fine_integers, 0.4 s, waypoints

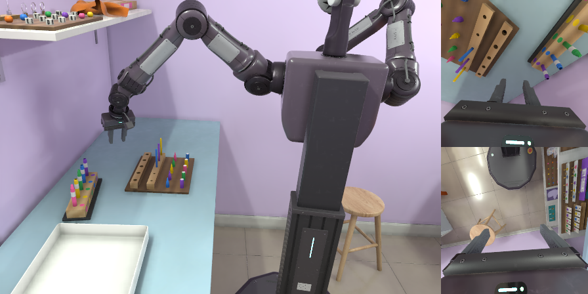R 375 -4 243, 0 0 -100, 0 100 0, 110. L 41 745 198, 29 25 -92, -65 76 0, 36. Base. Camera -1087 207 730, 90 11 -42, 14 -99 5
37535,-377,24274,-1,-31395,37,11000,4093,74452,19844,-9587,25945,1946,3642,0,0,0

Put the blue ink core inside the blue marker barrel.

37532,-357,24278,1,-31404,16,11000,13457,64519,17222,-4828,27054,989,3642,9,-3,2
